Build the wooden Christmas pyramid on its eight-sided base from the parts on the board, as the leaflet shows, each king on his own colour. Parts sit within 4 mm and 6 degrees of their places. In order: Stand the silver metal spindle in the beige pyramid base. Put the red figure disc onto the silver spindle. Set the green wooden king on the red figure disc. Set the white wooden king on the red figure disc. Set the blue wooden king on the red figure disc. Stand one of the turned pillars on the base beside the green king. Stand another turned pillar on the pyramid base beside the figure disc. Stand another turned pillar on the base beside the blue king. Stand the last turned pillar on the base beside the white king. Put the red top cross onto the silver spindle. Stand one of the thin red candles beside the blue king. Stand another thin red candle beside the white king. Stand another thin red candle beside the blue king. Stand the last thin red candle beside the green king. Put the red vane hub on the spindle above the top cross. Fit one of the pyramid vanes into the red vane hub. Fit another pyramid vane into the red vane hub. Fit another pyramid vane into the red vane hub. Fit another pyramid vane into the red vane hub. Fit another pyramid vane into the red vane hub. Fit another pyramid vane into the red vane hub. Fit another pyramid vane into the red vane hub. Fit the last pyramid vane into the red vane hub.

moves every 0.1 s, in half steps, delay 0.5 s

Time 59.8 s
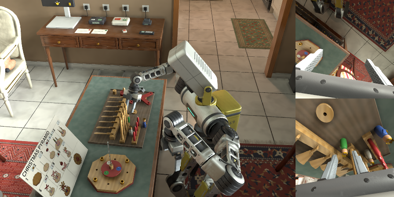C537 R464804617476591465583500444038e545745660 L520741459500600500530500405110e565714410

R491530490
R493526489
R494522491e479486499
R497514497
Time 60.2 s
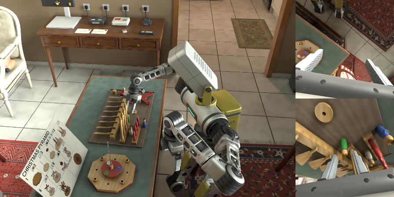C537 R464805617476591465583500444038e544745660 L520741459500600500530500405110e565714410

hold
hold
R500498498500500500462
hold
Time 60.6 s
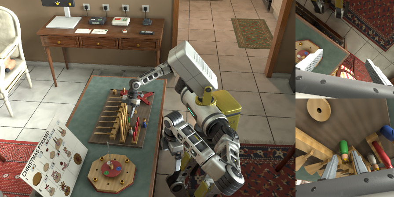C537 R461813614476591465583500444038e539743660 L520741459500600500530500405110e565714410

R500500500
hold
hold
hold
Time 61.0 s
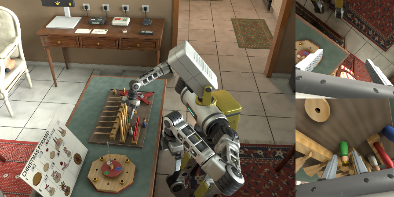C537 R461814614476591465583500444038e538741660 L520741459500600500530500405110e565714410

R500476500
R500448500500502500500
R500418500500504500500
R500396500500506500500
R498382500500510500500e506508499
R498378499500512500500e493506498
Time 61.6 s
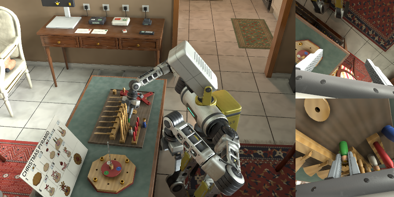C537 R461814614476591465583500444017e537741660 L520741459500600500530500405110e565714410

R498376492500512500500e481496499
R496376485500514500500e464490497
R491384463500522498500
R485396440500528498500
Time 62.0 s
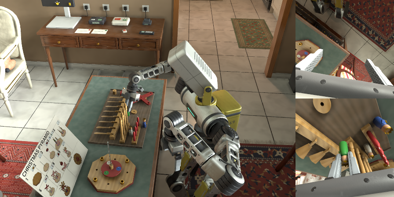C537 R461800614475591465581500442017e542742660 L520741459500600500530500405110e565714410

R480420414500532500500
R475440397500536500500
R475462387500538500500
R473476381498538500500
